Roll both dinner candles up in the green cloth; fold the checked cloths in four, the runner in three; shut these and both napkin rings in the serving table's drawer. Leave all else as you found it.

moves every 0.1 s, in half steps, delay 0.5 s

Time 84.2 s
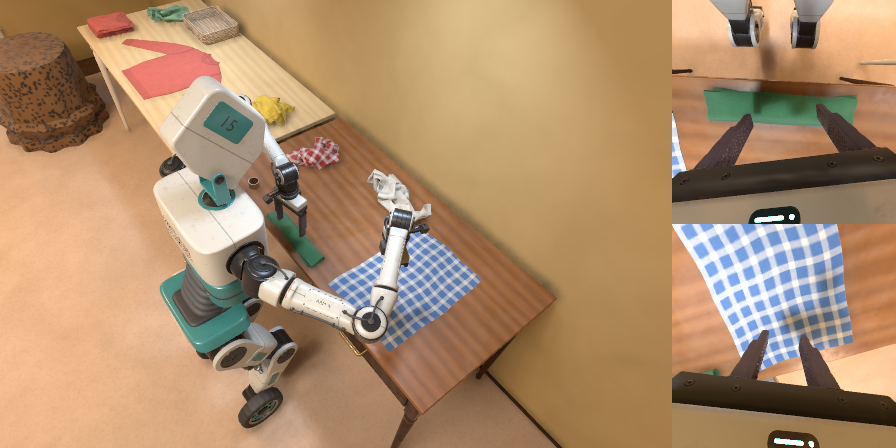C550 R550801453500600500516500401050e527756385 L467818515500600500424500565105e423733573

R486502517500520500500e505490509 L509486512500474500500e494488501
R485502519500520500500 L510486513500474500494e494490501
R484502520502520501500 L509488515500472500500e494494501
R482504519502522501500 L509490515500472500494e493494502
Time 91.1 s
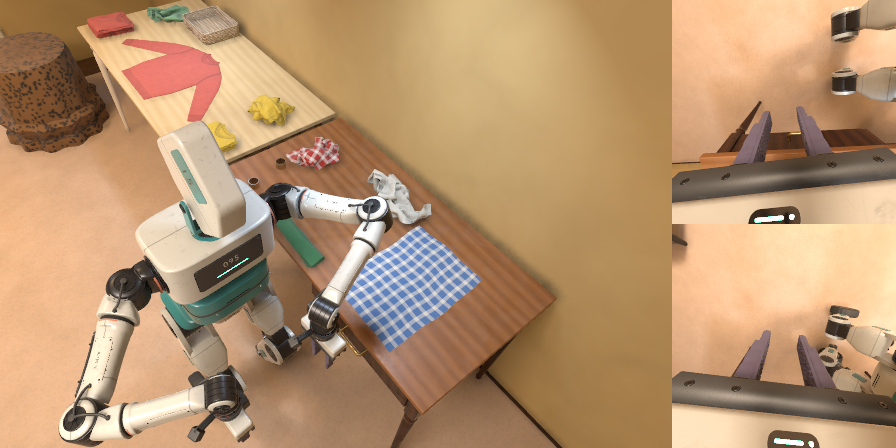C550 R446805334500600500433500574044e374756324 L499806382500600500433500575042e533725447

B566500500
B564500500
B560500500
B554500500
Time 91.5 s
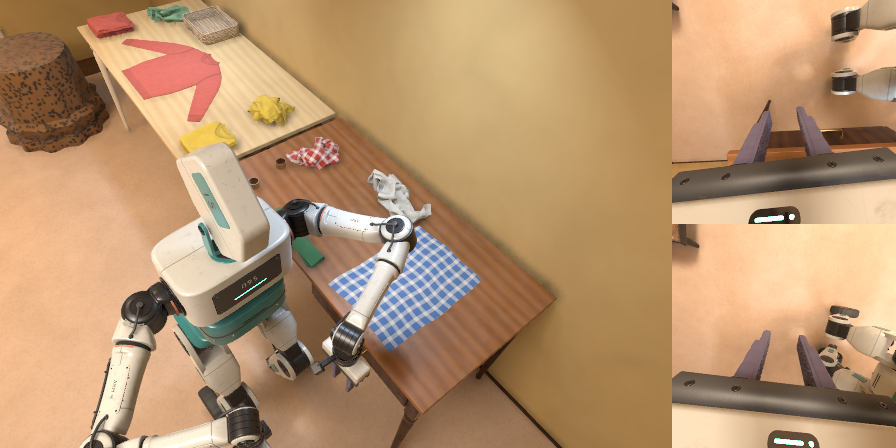C550 R461805317500600500433500574044e389756306 L514806365500600500433500575042e548725430

B546500500
B537500500
B527500500
B517500500
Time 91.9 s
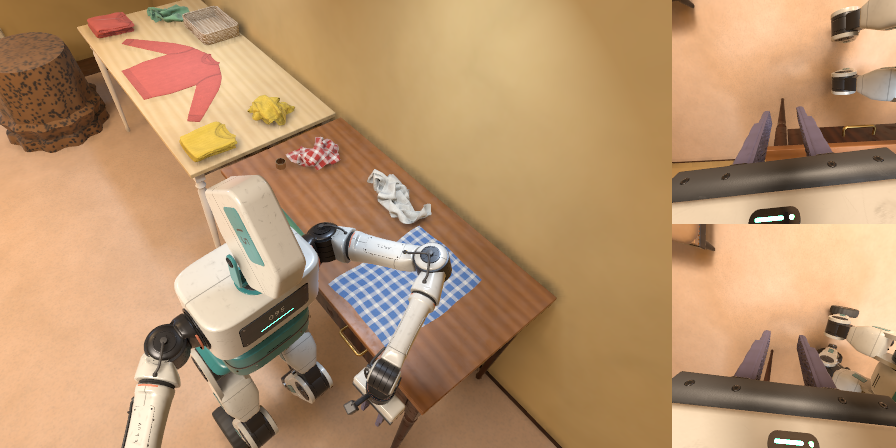C550 R482805292500600501433500574044e412756280 L535806340500600500433500575042e571725403

hold
B500500504
B499500510
R500500500 B500500518
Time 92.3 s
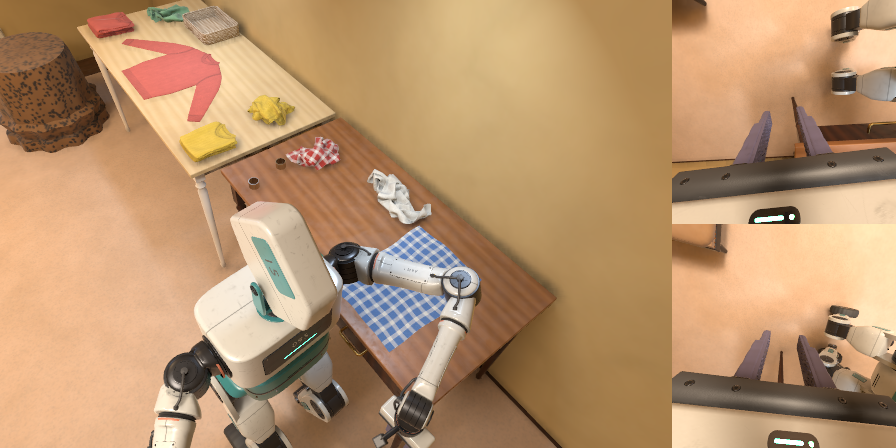C550 R494806279500600501433499574044e421756269 L547806327500600500433499575042e581725393

B501500525
L501500501 B501500531
R501500501 B500500538
B500500544
